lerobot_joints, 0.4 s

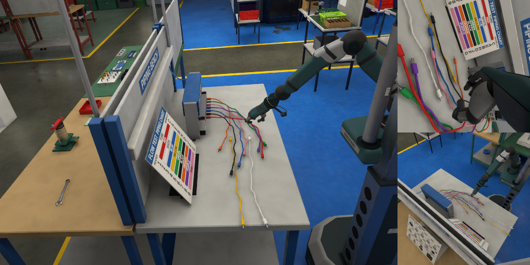R joints -69 36 103 -3 -38, 293 579 115, 42 6 -91, -14 99 0, 15, tips 17 26 106, 17 68 107, 7 43 74. Torso joints 680. Base. Camera -1031 820 964, 83 4 -55, -1 -100 -9
{"j1.pos": -68.8, "j2.pos": 36.1, "j3.pos": 103.4, "j4.pos": -3.1, "j5.pos": -37.5, "grip.pos": 16, "thumb_x.pos": 17.1, "thumb_y.pos": 25.6, "thumb_z.pos": 106.4, "index_x.pos": 17.4, "index_y.pos": 68.3, "index_z.pos": 107.4, "middle_x.pos": 6.6, "middle_y.pos": 43.2, "middle_z.pos": 73.8, "t1.pos": 679.7, "forward.pos": 0.0, "left.pos": 0.0, "turn_left.pos": 0.0}

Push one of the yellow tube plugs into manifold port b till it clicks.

{"j1.pos": -68.9, "j2.pos": 38.1, "j3.pos": 99.6, "j4.pos": -1.3, "j5.pos": -37.4, "grip.pos": 16, "thumb_x.pos": 17.4, "thumb_y.pos": 25.5, "thumb_z.pos": 106.4, "index_x.pos": 17.8, "index_y.pos": 68.5, "index_z.pos": 107.6, "middle_x.pos": 6.6, "middle_y.pos": 43.2, "middle_z.pos": 73.9, "t1.pos": 679.7, "forward.pos": 0.4, "left.pos": 0.0, "turn_left.pos": -0.1}
